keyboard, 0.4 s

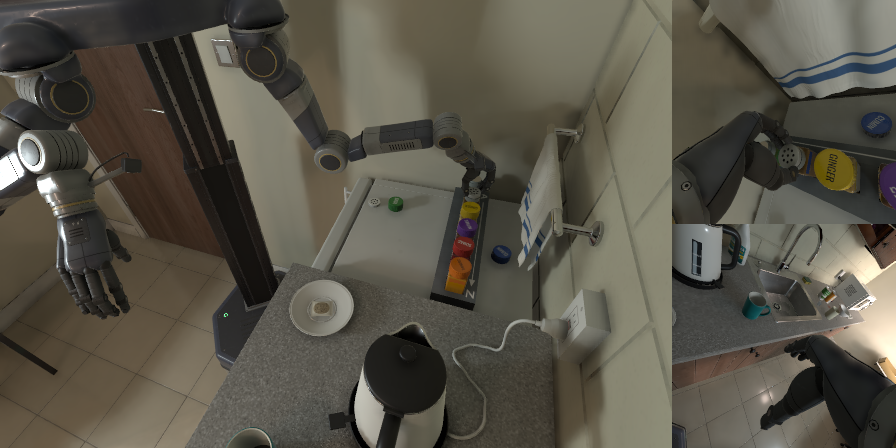R -414 489 371, 0 100 0, 32 0 -95, 96, tips 15 -12 123, 21 106 124, 4 106 125, -13 107 122, -28 104 102. L 347 663 770, 0 100 0, -95 0 -33, 33, tips 15 -20 125, 25 -67 126, 6 -69 125, -10 -43 56, -22 -42 51. Base. Camera 791, -5 71 71, 100 7 0

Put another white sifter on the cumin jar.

L> f3 s1 x1 thumb -1 11 1 index 1 -8 2 middle 0 -4 1
